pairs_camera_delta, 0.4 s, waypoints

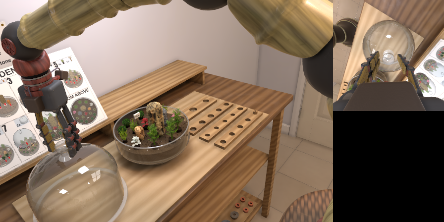R -274 90 715, 10 86 51, -97 -4 25, 58. Camera 644, -9 -86 -51

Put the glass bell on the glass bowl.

position x=+0 y=+0 z=+0 rotation rx=-0.2 ry=-0.2 rz=+0.3 grip=-40
